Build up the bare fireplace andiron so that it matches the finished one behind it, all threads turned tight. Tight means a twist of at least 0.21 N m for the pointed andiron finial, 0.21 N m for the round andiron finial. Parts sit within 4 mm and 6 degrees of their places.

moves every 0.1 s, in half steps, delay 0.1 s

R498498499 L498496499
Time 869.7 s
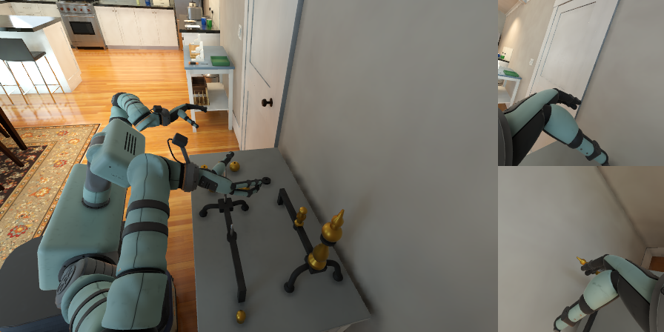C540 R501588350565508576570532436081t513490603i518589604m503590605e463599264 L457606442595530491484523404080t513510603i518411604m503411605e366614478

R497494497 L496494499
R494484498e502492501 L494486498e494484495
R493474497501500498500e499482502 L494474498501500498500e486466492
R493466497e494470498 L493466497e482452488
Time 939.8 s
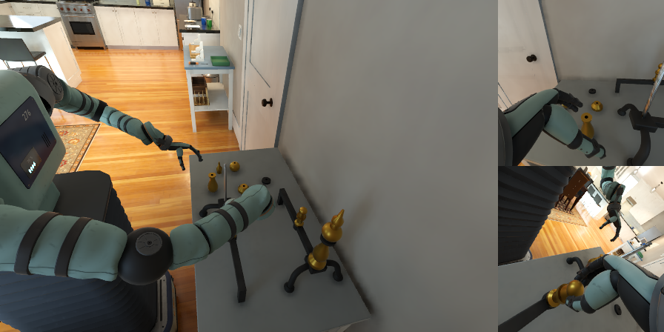C540 R494655362500600499447501585024t512519604i518556606m503556605e460593291 L448651427548577457433500426072t513503605i518418606m503418606e345617463

R500496497501588498500
R500496497500594500500i499487496
R500496497501590498500
R497496497501584498500
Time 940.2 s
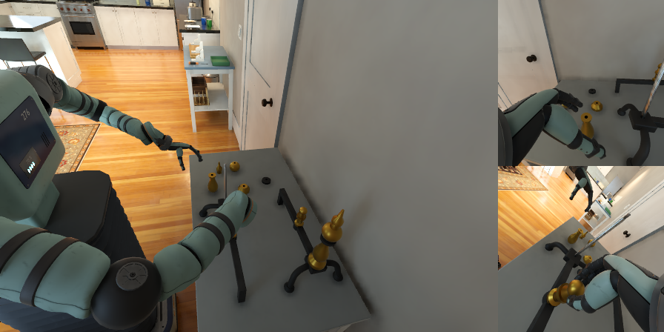C540 R494655362500600498500502600023t512520604i518556606m503555605e460589280 L448651427548577457433500426072t513503605i518418606m503418606e345617463

R497498497503582500500e497500485
R497496497503586500500
R498496499501592498500
R498496499501598498500
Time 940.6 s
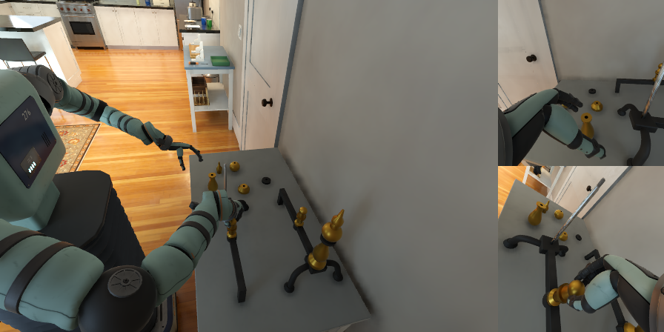C540 R494656362499600499566501575023t511520604i518556606m503555605e460590277 L448651427548577457433500426072t513503605i518418606m503418606e345617463

R498494499500602497500
R498496499500602497500
R498496499500602497500
R498496499500602497500e488532585
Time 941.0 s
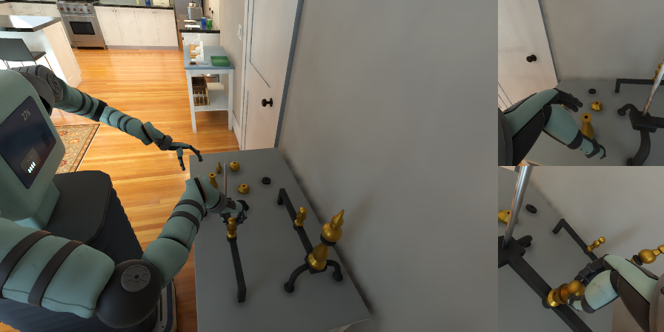C540 R494656362499600500598501518023t512520604i518556606m503555605e458597284 L448651427548577457433500426072t513503605i518418606m503418606e345617463

R498496499500604497500
R498494499498602499500
R497494500497574497500
R497496500497534497500
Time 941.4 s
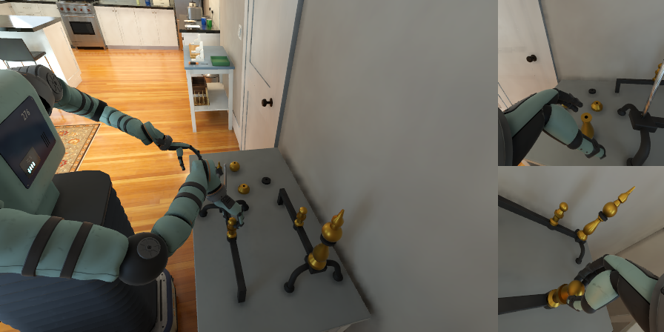C540 R494656361499600500579501439023t511520604i518555606m503555605e454604305 L448651427548577457433500426072t513503605i518418606m503418606e345617463

hold
hold
Rt503511498i500491498m501497499
R497494500500496500500t501503500i500497500m500499500
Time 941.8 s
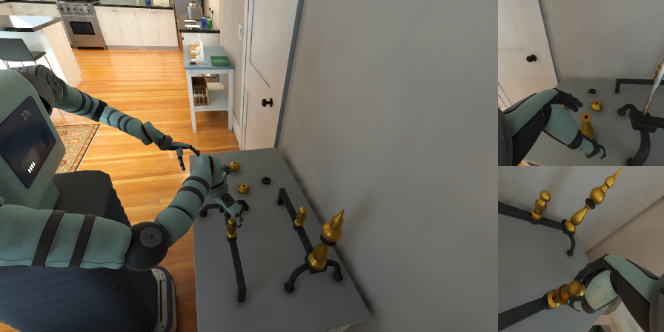C540 R494656361500600500574500433023t511520604i518555606m503555605e453604307 L448651427548577457433500426072t513503605i518418606m503418606e345617463

R497494500500492500500t500499500i500501500m500501500
R498496499500486500500t500498500m500501500
R498496499500466500500i500501499m500501499e512490469
R498496499500442500500t500497500i500501500m500502500
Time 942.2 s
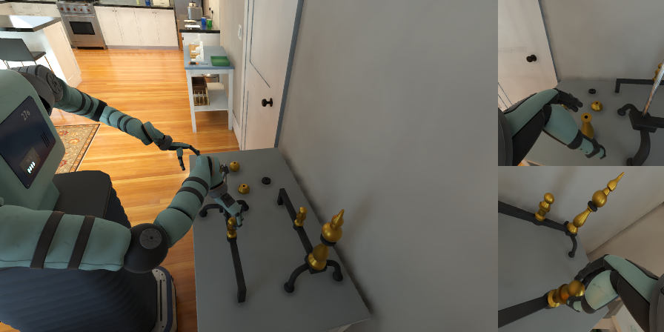C540 R494655362500600499578500437026t511519604i518558606m503557606e454604305 L448651427548577457433500426072t513503605i518418606m503418606e345617463

R498496499500420500500t500494500i500507500m500507500
R497496497502404501500t501496500m500508500
R498498496502398501500m501505500e514468416
R498498496502396501500t501500500i500501499m501501500
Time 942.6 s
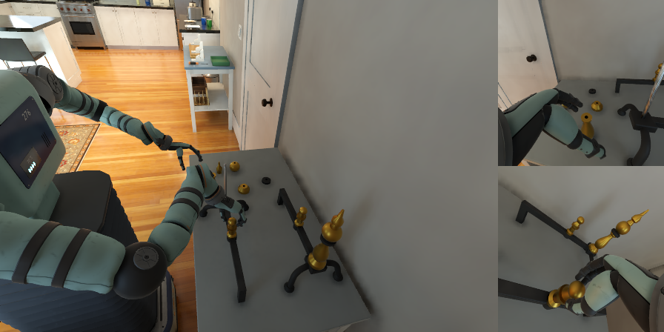C540 R494655362500600499599500490037t511514604i518563606m503563605e457601291 L448651427548576457433500426072t513503605i518418606m503418606e345617463

R498496496502396501500t501500500
R498496496500396503500
R500498497500402503500
R500498497502408501500
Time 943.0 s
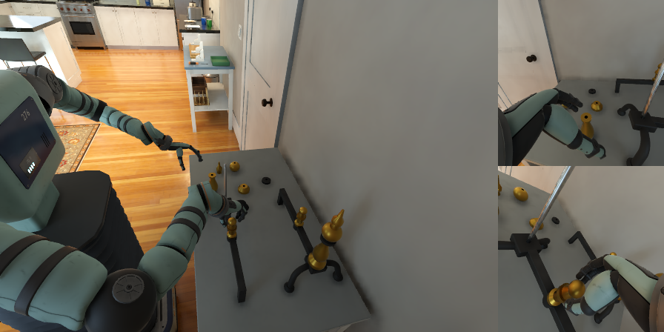C540 R494655362500600498577501564038t512514604i518564605m504565605e459592277 L448651427548577457433500426072t513503605i518418606m503418606e345617463

R501496498502412501500
R504494498502416501500e503500515
R503494500502416501500
R498496499502406501500
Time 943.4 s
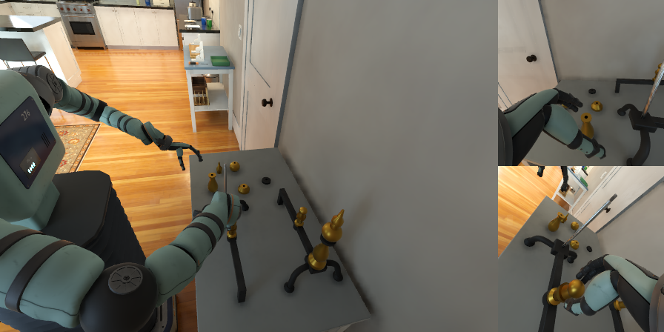C540 R494655361500600498513502599038t512514604i518564605m504565605e460589279 L448651427548577457433500426072t513503605i518418606m503418606e345617463

R497496497502398501500
R496496499502396501500
R497496500500408500500
R497496500500448500500
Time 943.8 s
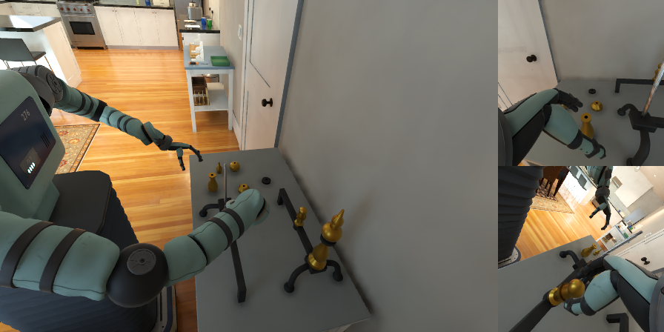C540 R494655361500600500442500581038t512514604i518564605m504565605e460593297 L448651427548577457433500426072t513503605i518418606m503418606e345617463

R496496499498484499500
hold
hold
R500498497500500500500
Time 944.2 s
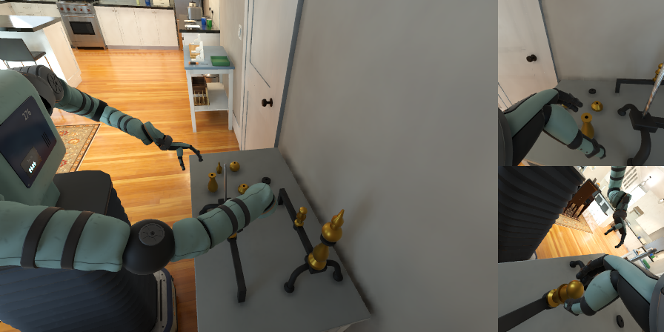C540 R494655362500600500431500572038t512514604i518564605m504565605e460593300 L448651427548577457433500426072t513503605i518418606m503418606e345617463

Rt500501500m500499500
Rt500505500i500496500m500495500
Rm500495500
R497496497500502500500t500505500i500496500m500495500
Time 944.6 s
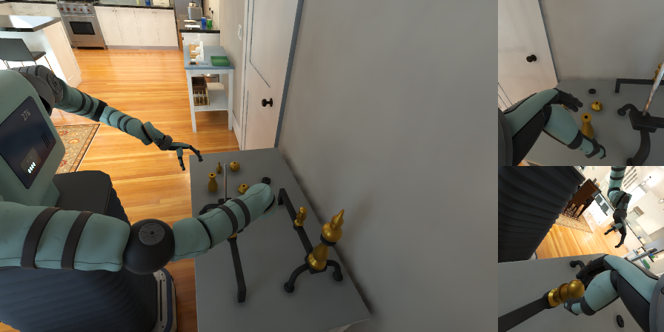C540 R494655362500600500430500572036t512515604i518564605m504563605e460593301 L448651427548577457433500426072t513503605i518418606m503418606e345617463

R497496497500504500500t500504500i500496500m500495500
R498496499500504500500t500504500i500496500m500495500
R498498499500504500500t500499500i500496500m500495500
R498498499500510500500t501502500i499500500m500499499
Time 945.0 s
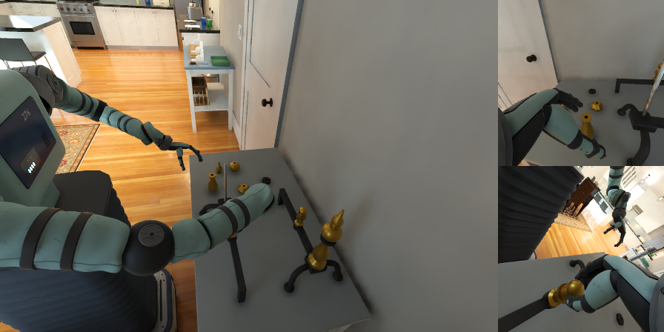C540 R494655362500600500432500573026t512519604i518559605m504557606e460593300 L448651427548577457433500426072t513503605i518418606m503418606e345617463

R497496497500518500500t501509498i499497499m500498498
R498498496500536500500t502516496i499493498m500497498
R498498496500556500500t502517496i500491498m500495499
R497498497500576500500i500491498
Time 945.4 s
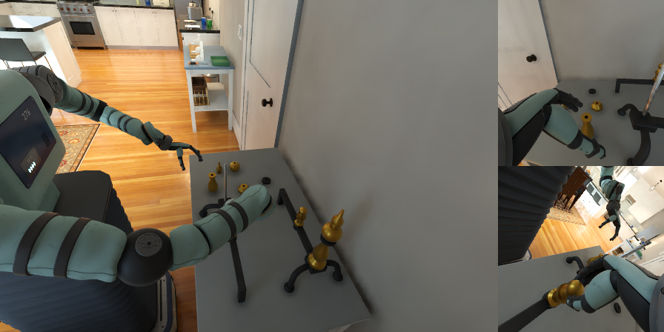C540 R494655362500600499445501583024t512520604i518558605m504556605e460593294 L448651427548577457433500426072t513503605i518418606m503418606e345617463

R498498499501592498500i500490498m500494498e501480426
R498498499501594498500t503515496
R498498499501588498500
R496500499500586500500e502482478
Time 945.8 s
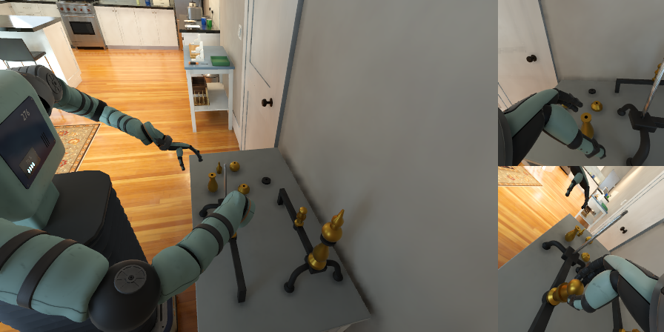C540 R494655361500600498514502599023t511521604i518558605m503556605e461586277 L448651427548577457433500426072t513503605i518418606m503418606e345617463

R494498501502588501500e491522485
R497498500501592498500
R499498502501596496500
R499498502500600497500
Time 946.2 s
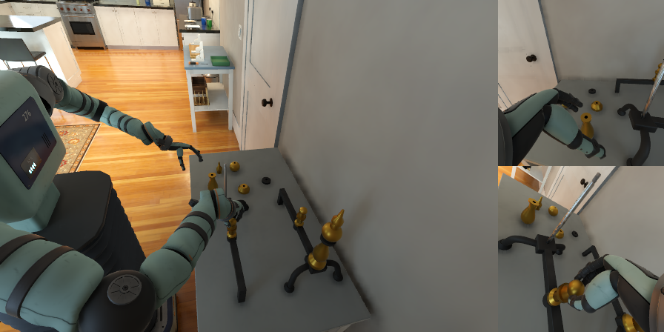C540 R494655361499600499566502575023t510521604i518557605m503556605e459590276 L448651427548577457433500426072t513503605i518418606m503418606e345617463

R499498502500604497500
R500498500500604497500
R500498500498602499500t505515496e489534581
R500498500498602499500
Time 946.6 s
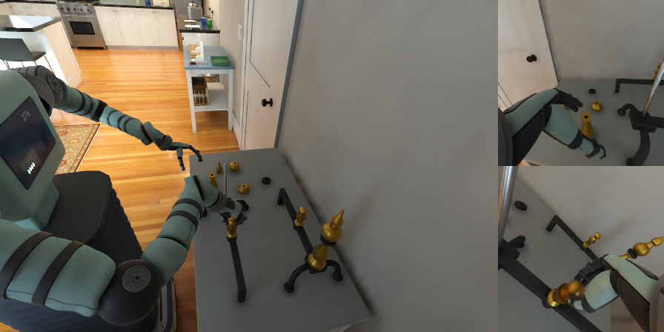C540 R494655361499600501600501498023t510521604i519557605m503556605e457601291 L448651427548577457433500426072t513503605i518418606m503418606e345617463

R500498500497602497500
R500498500497592497500
R499498502497552500500
R497498500497518500500t506516496i499491497
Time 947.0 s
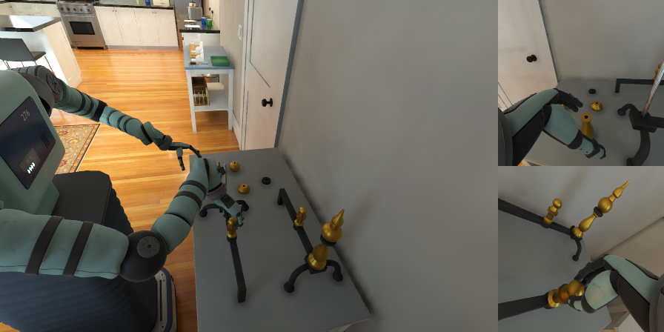C540 R494655362500600500576500435023t510521604i518557605m503556605e453606306 L448651427548577457433500426072t513503605i518418606m503418606e345617463

R498498499e502492507
Re503492503
hold
Rt505511498i499493499m500496499
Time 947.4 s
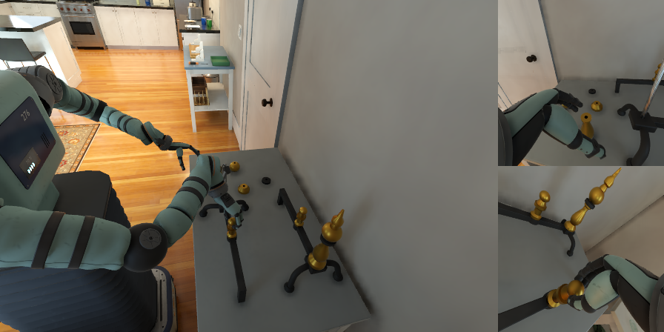C540 R494655362500600500574500432023t511521604i518557605m503556605e453605307 L448651427548577457433500426072t513503605i518418606m503418606e345617463

R500498500500498500500t501503500i500498500m500499500
R500498500500496500500t500499500i500501500m500501500
R500498500499492502500t500499500m500501500
R498498499499482502500t500498500i500502500m500502500
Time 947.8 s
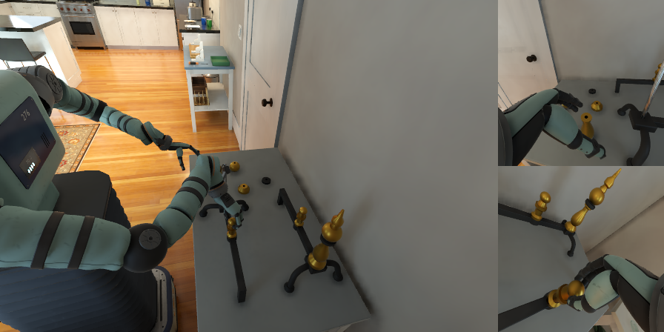C540 R494655362501600500574500433025t510520604i518558606m503557606e453605306 L448651427548577457433500426072t513503605i518418606m503418606e345617463

R498498499499462502500t500498500i500502500m500502500
R497498497500442500500t501495500i500505500m500506500
R498496496500422500500t502496500
R498496496500408500500t502497500m501504500
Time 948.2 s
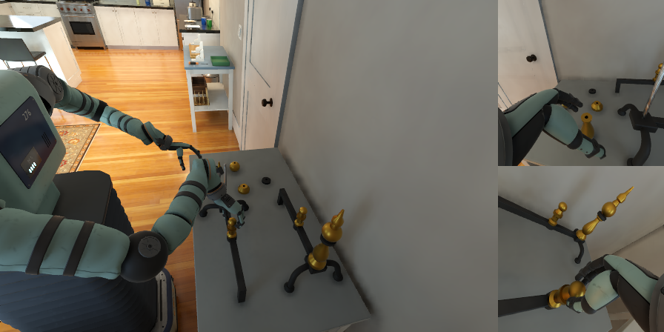C540 R494656362500600500590500456031t510517604i518561605m503561606e455604300 L448651427548577457433500426072t513503605i518418606m503418606e345617463

R498498496502404501500e516466423
R498498496500404503500
R498496496499402502500
R498498499502402501500
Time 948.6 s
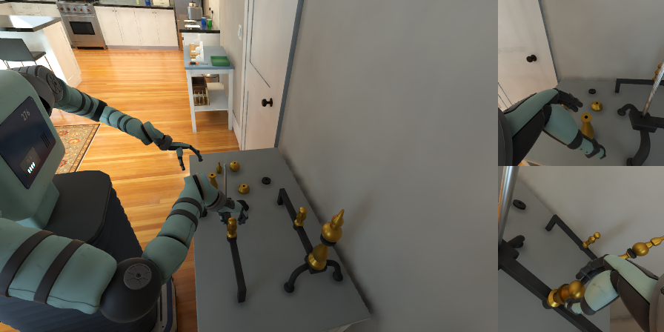C540 R494656362500600499597500525037t512515604i518564605m504565606e458598283 L448651427548577457433500426072t513503605i518418606m503418606e345617463

R498498499502402501500
R498496496500404503500
R501496496500408503500
R504494498502412501500
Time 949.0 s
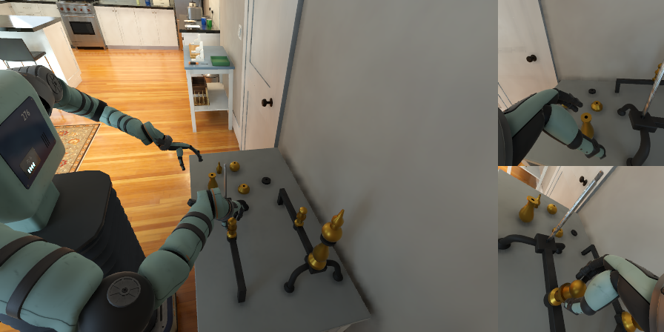C540 R493656362500600498554502584037t512514604i518564605m504565606e460589276 L448651427548577457433500426072t513503605i518418606m503418606e345617463

R504494498502410501500
R500494500503406503500
R497496500503402503500
R497496500502402501500
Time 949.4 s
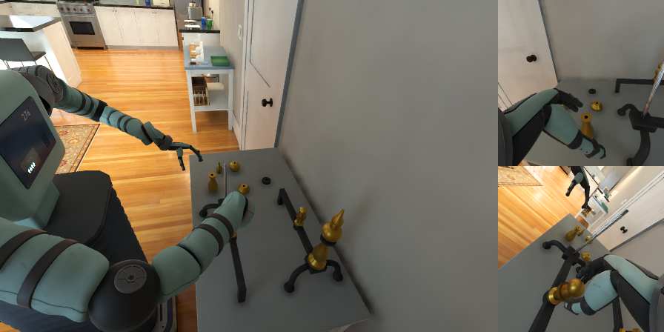C540 R494656361500600499479501598037t512514604i518564605m504565606e460593286 L448651427548577457433500426072t513503605i518418606m503418606e345617463

R497496500500402500500
R497498500498406499500
R497496500498440499500
R496494499498478499500
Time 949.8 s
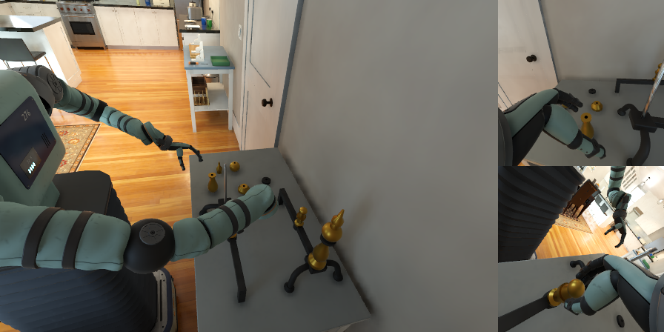C540 R494656362500600501421499562037t512514604i518564605m504565606e459592309 L448651427548577457433500426072t513503605i518418606m503418606e345617463

hold
hold
R499498494
hold
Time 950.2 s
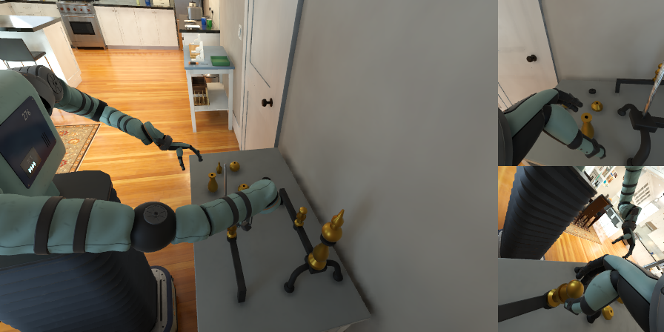C540 R494655361500600500419500558037t512514604i518564605m504565606e459592310 L448651427548577457433500426072t513503605i518418606m503418606e345617463

Rt500506500i499495500m500494500
hold
R497496497500502500500i500495500m500494500
Rt500504500i500495500m500494500
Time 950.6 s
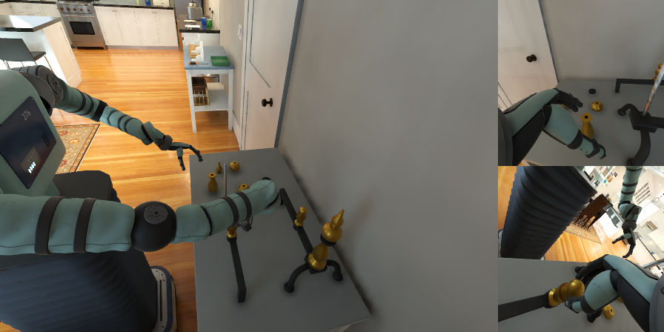C540 R494656362500600500419500558028t512519604i517560605m504560606e459592309 L448651427548577457433500426072t513503605i518418606m503418606e345617463

R497496497500504500500t500499500i500495500m500494500
R497496497500504500500i500499500m500494500
R498496496500508500500t501507499i500496499m500498499
R498498496500516500500t502515497i500492498m500497498
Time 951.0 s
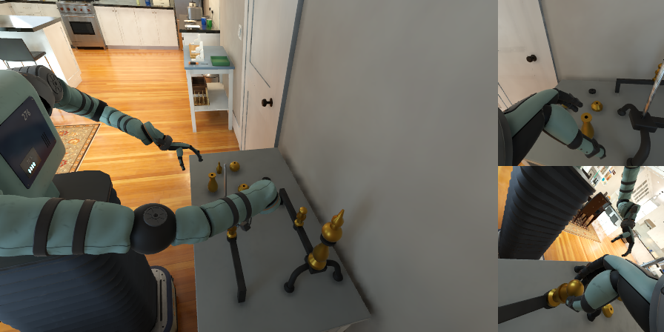C540 R494655362500600499420500560026t512518605i518558606m504556606e459592309 L448651427548577457433500426072t513503605i518418606m503418606e345617463

R498498496500530500500t502520495i500488497m500495497
R498496496500550500500m500494497
R497496497501570498500i499488496m500493497
R497496497501588498500t504518495
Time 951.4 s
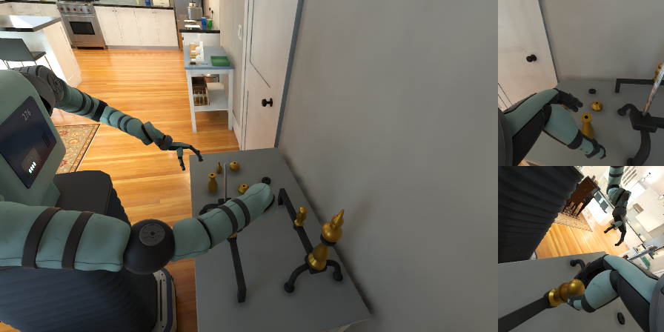C540 R494656362500600498442501582022t511521604i519557606m503556605e460594292 L448651427548577457433500426072t513503605i518418606m503418606e345617463

R497496497501598498500
R498496499501600498500
R498496499503600500500e501474452
R496496499503596500500e497494469
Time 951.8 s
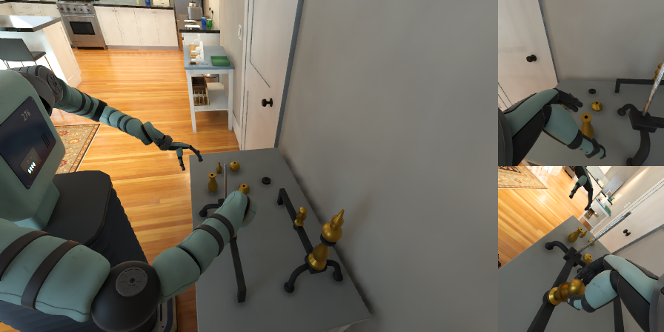C540 R494656361500600498502502600022t512521604i518557605m503555605e460591279 L448651427548577457433500426072t513503605i518418606m503418606e345617463

R494496501503592500500e487526484
R496496502501596498500
R499494502501600498500
R499494502501602496500
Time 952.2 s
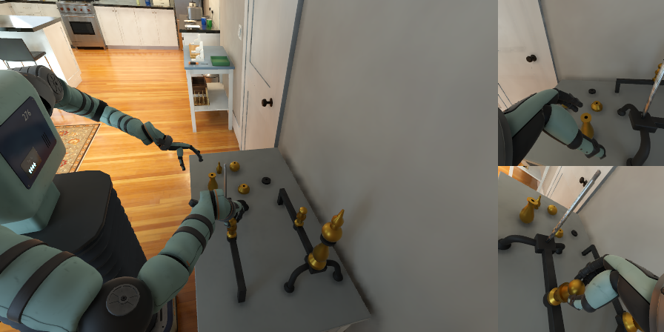C540 R494656361499600499574502567022t511522604i518557605m503556605e457597277 L448651427548577457433500426072t513503605i518418606m503418606e345617463

R499494502500604497500
R499494502500602497500
R500494500497602497500
R500494500497602497500
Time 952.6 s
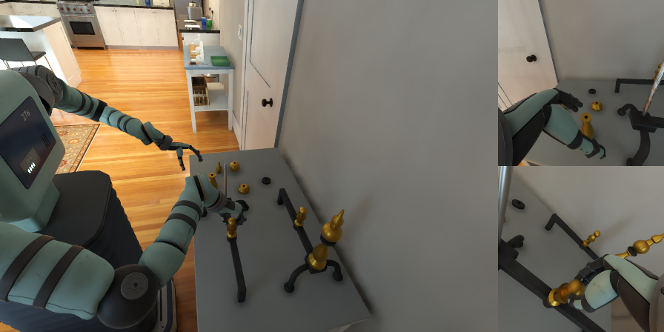C540 R494656361499600501600501506022t511521604i518557605m503555605e455605287 L448651427548577457433500426072t513503605i518418606m503418606e345617463

R500494500497588497500e478522588
R499494502497550497500
hold
R498494499498504499500t507518495
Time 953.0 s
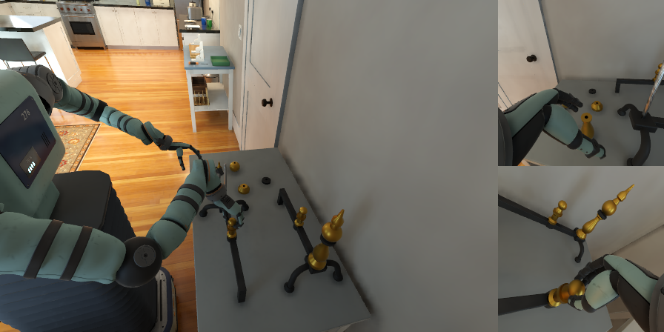C540 R494656362500600500585500448022t509522604i518557605m503556605e450610303 L448651427548577457433500426072t513503605i518418606m503418606e345617463

hold
hold
R500494500500498500500t505512497i499492498m500495498
R500494500500496500500t501503500i500498500m500499500
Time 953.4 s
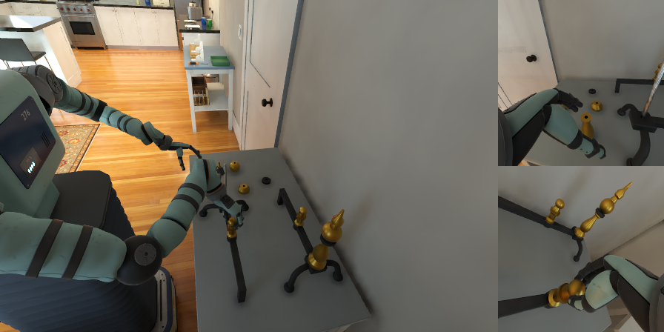C540 R494656362500600500585500447022t510522604i518557605m503556605e450610303 L448651427548577457433500426072t513503605i518418606m503418606e345617463

R498494499498492499500t500499500i500501500m500501500
R498496499498486499500t500499500i500501500m500501500
R498496499500466500500t500498500i500502500m500502500
R498496499500444500500t500498500i500502500m500502500
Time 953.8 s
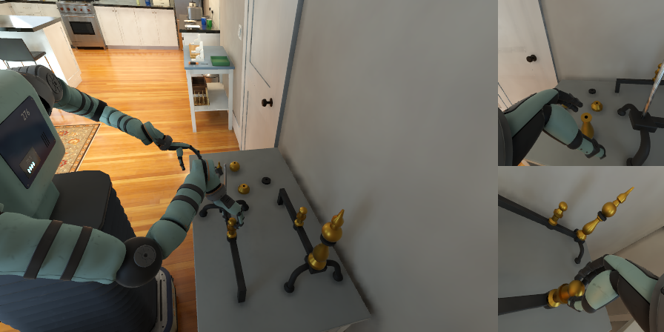C540 R494656362500600499590500456027t509519604i518559605m503558606e451609299 L448651427548577457433500426072t513503605i518418606m503418606e345617463

R500498497502422501500t501494500i500506500m500507500
R498498496502406501500t502495500i500505500m501506499e523462418
R498496496502398501500t503497500i499503500
R498496496500396503500
